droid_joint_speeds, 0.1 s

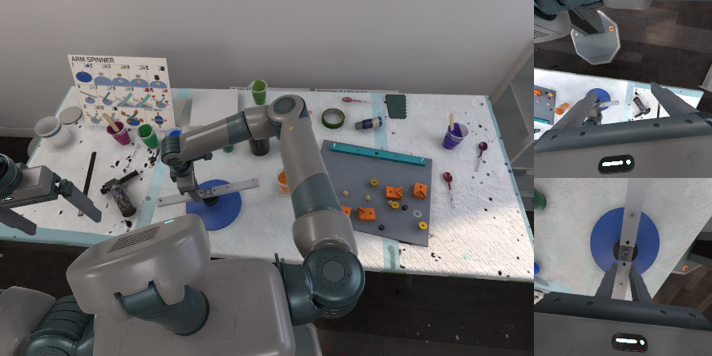R joints 86 6 -103 95 85 -76 -1, 533 73 99, 0 0 -100, -100 -1 0, 30. L joints 140 60 -90 137 -41 100 -99, 303 277 484, 0 0 -100, 0 100 0, 128. Torso joints 722. Base. Camera -55 -139 1098, 51 -3 -86, -18 -98 -7

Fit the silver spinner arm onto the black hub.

[-0.03, 0.00, -0.01, -0.01, -0.03, 0.02, 0.00, 1.00, 0.00, 0.00, 0.00, 0.00, 0.00, 0.00, 0.00, 0.00, 0.000, 0.000, 0.000, 0.00]
